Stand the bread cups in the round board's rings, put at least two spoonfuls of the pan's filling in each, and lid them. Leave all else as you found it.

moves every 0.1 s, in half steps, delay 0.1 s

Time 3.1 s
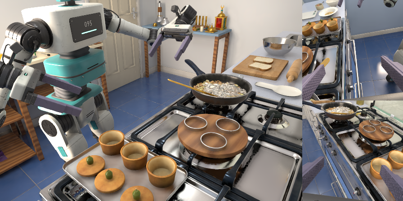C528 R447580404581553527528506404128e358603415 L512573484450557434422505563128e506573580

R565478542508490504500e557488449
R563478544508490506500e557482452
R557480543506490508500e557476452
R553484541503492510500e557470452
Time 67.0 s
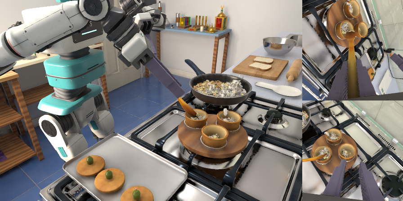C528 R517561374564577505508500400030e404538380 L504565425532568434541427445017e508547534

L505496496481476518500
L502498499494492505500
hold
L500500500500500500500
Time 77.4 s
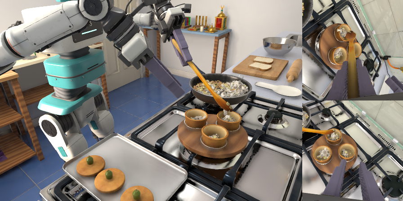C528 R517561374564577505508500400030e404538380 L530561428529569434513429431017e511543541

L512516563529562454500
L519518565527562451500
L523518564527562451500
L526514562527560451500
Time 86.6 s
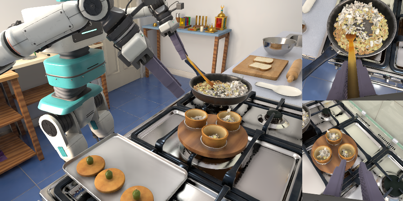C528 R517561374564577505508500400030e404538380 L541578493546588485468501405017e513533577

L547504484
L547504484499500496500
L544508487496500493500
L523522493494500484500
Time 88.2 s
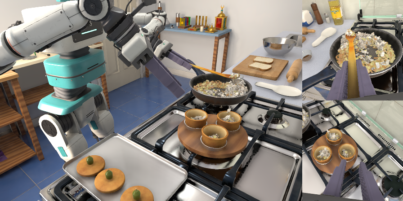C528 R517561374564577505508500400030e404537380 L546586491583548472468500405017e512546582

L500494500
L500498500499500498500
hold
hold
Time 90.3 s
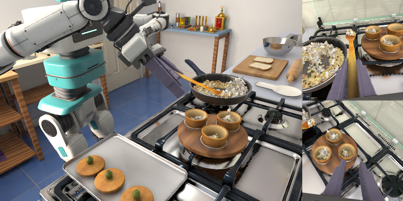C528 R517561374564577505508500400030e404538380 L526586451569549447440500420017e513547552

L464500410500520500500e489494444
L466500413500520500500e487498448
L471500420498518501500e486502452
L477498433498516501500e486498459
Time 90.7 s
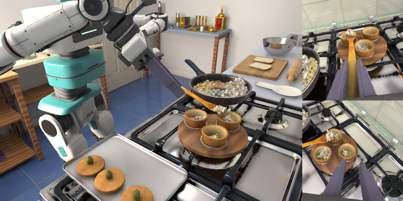C528 R517561374564577505508500400030e404538380 L519586434562550439429501429017e511546542

L482496445501514502500
L488486458505508506500
L494474468510502515500
L501458476519498526500
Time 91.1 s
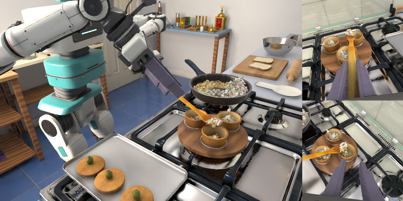C528 R517561374564577505508500400030e404538380 L515584420554554435423499436017e508543533

L509446479524496532500
L513442478525494536500
L513448476521492537500
L505464478504482539500
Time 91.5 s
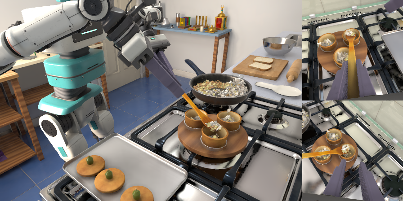C528 R517561374564577505508500400030e404538380 L517572415539577449426492433017e501532521

L498482479485468539500
L496492480474460538500
L493494480471456540500
L496492480471454540500
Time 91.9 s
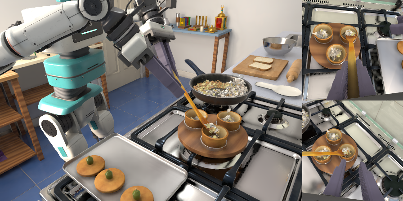C528 R517561374564577505508500400030e404538380 L516569411528581449446469422017e499532518

L496492480471454540500
L499490483470454541500
L500490484468452543500
L504490486465448545500
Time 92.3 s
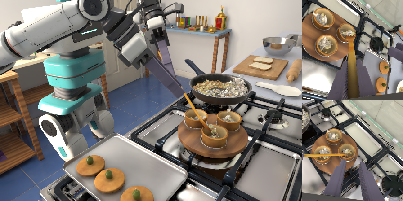C528 R517561374564577505508500400030e404538380 L515567406522576439495438422017e501538520

L505490488462446545500
L505490490465450542500
L505490493471458537500
L503494495484474521500
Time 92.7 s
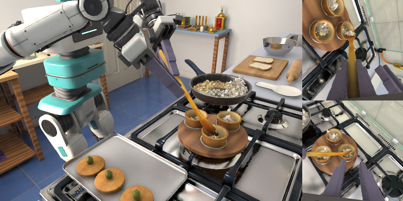C528 R517561374564577505508500400030e404538380 L517564404524566429544427448017e503545523

hold
L500500500
hold
hold
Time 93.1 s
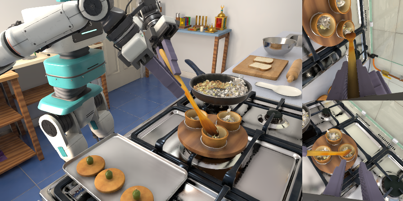C528 R517561374564577505508500400030e404538380 L517564404526564428552428454017e503545523

hold
hold
hold
hold
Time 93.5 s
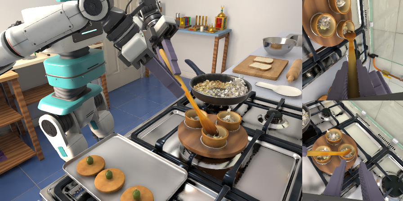C528 R517561374564577505508500400030e404538380 L517564404526564428552428454017e503545523

L495500504504508489500
L490502506508518478500
L486506512514530464500
L484510519518538453500
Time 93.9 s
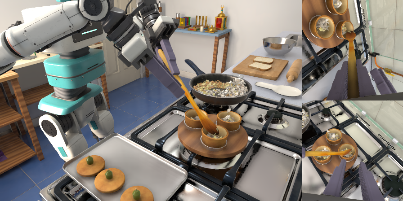C528 R517561374564577505508500400030e404538380 L516564404527564428543425449017e503545524

L488510523521542448500
L494506534523540449500
L501500560525532461500
L507494586528522471500
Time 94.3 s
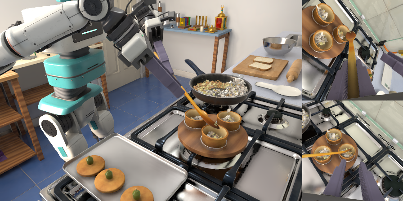C528 R517561374564577505508500400030e404538380 L513566411530565430491429430017e507540532

L510488602530512483500e519454557
L509488607531504490500
L511488609530502493500
L509488607530502493500
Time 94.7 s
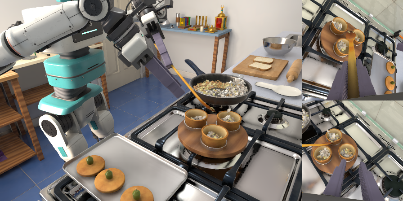C528 R517561374564577505508500400030e404538380 L515564430533573440477445420017e510533541

L509490607529502491500
L509492607529502491500
L509494607530502493500
L508494606530500493500
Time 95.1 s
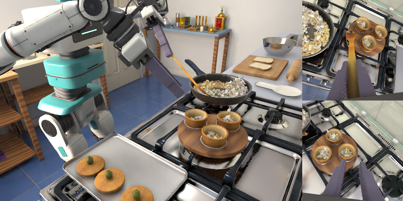C528 R517561374564577505508500400030e404538380 L518562457538583458471468410017e512526555

L507496604529500491500
L507500604529502491500
L506512597528502492500
L506526581525500492500
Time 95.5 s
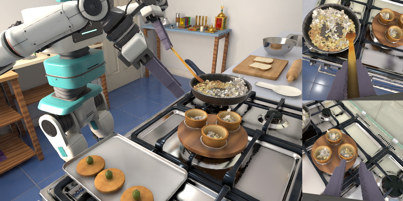C528 R517561374564577505508500400030e404538380 L519561476543586474468487406017e512523563

L509550548516498497500
L510568515
L519566497502500499500
L529550488
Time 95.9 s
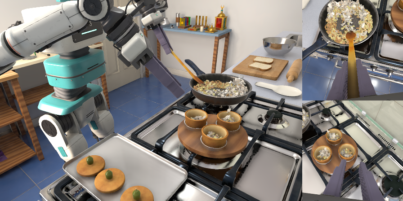C528 R517561374564577505508500400030e404538380 L521573488546588484468500405017e513528569

L540528485e503512500
L548510483e500500497
L551504483499500498500
L551504483
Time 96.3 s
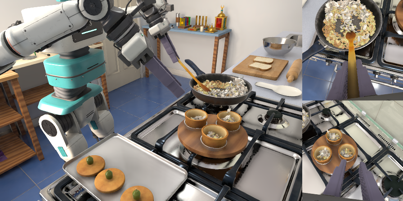C528 R517561374564577505508500400030e404538380 L531579484546587484468500405017e513530568

L551504483497500497500
L551502483
L551502483
L548504483499500496500
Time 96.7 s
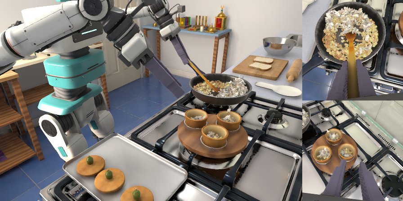C528 R517561374564577505508500400030e404538380 L542579481547587483468500405017e513531566

L532516489497500487500
L516528494492500478500
L500540500490500472500
L488546505489500468500
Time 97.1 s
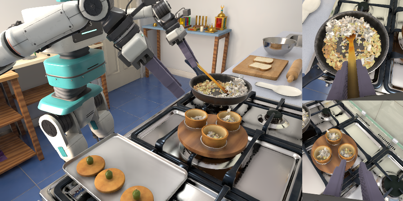C528 R517561374564577505508500400030e404538380 L548584479557580480468500405017e514536567

L484548506489500465500
L487544506489500465500
L490528503490500469500
L491510502490500472500
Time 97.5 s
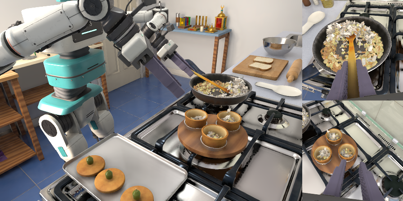C528 R517561374564577505508500400030e404538380 L545593480573563475468500405017e514542569

L490484501492500478500e500504494
L491464502496500485500
L494456502
L494462502
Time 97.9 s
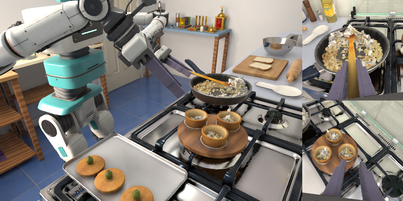C528 R517561374564577505508500400030e404538380 L543590480583548471467500405017e514543569

L496478501
L498492501
hold
hold
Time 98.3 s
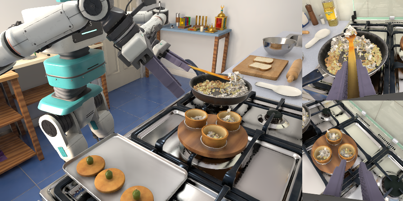C528 R517561374564577505508500400030e404538380 L542586480583549471467500405017e514542569

hold
L491506502
L483506501
L483486483505500509500
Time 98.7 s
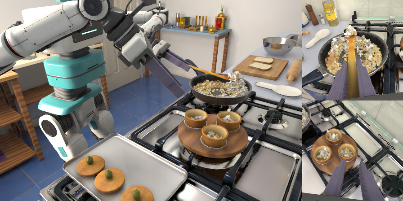C528 R517561374564577505508500400030e404538380 L541586481583549471468500405017e514543568

L494464471508500519500
L515452508509500526500
L528454549507500523500
L513470512502500514500e496472514
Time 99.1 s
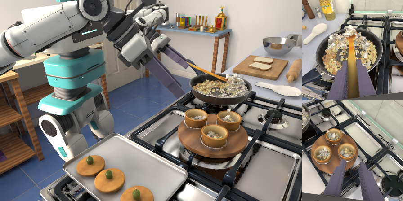C528 R517562374564577505508500400030e404538380 L540580479576560475468501405017e514537567

L488494458500500503500
L491520486498500488500
L506540547493500477500
L499548540491500474500
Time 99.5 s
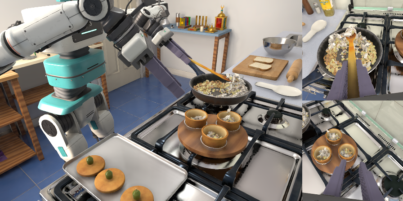C528 R516562373564577505508500400030e404538380 L541578479574563475468501405017e514535568

L485546492491500477500
L484528472496500485500
hold
hold
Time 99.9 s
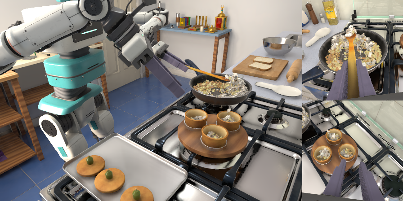C528 R517562374564577505508500400030e404538380 L539587481583548472467500405017e514544568

hold
hold
hold
hold
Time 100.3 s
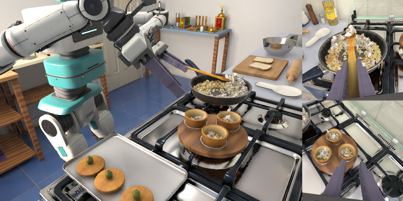C528 R517561374564577505508500400030e404538380 L540587481583548471467500405017e514543568

hold
L499498498
hold
L500500500
hold
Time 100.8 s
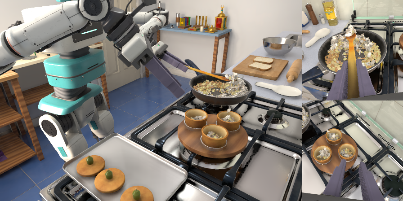C528 R517561374564577505508500400030e404538380 L539587481583548471467500405017e514543568

L497500497
L489500491500502500500
L480500480500506500500
L470500470500508500500e501498473
L459498461500510500500e500496463
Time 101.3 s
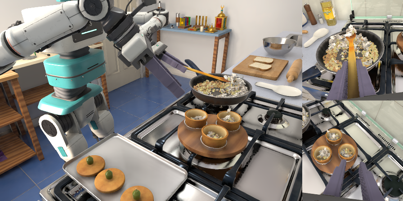C528 R517561374564577505508500400030e404538380 L537587478582548469465500406017e514543564

L452496452500512500500e500490453
L445496444500516500500e495474444
L440498438500518500500e493476443
L438498432500518500500e492490441
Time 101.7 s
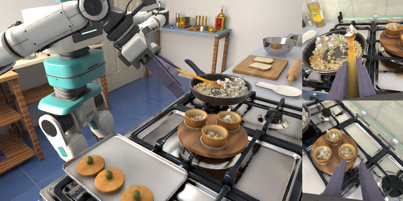C528 R517561374564577505508500400030e404538380 L525586467579548461455500410017e513540553

L438498429500518503500e488498439
L439498431500518503500
L439500434500520500500
L446498439500518500500
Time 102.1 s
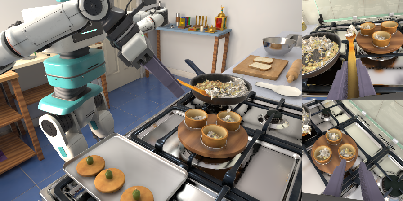C528 R517561374564577505508500400030e404538380 L512586452572549451444500417017e510540540

L454498445500516500500
L460496453500512503500
L471494462500510503500e487492472
L481484471505506509500
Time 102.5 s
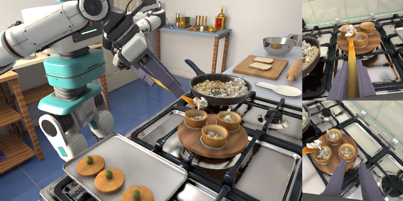C528 R517561374564577505508500400030e404538380 L502585441566550444436500424017e507540532

L493468480511500522500
L503452482516496531500
L511446483517496535500
L514448483515494537500
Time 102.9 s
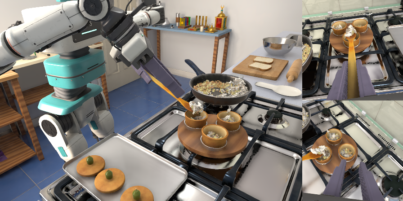C528 R517561374564577505508500400030e404538380 L501579436558563449436496423017e507535531

L516454481511490538500
L510466478497482537500
L502482477479472534500
L496492480469462531500
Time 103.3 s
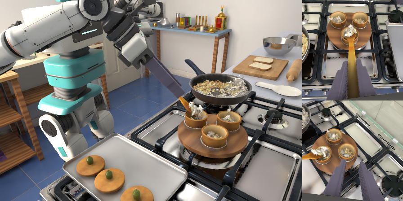C528 R517561374564577505508500400030e404538380 L503569431539581457448480417017e505532528

L497492481467458533500
L498492479466458534500
L500490479466458534500
L500490482466456534500
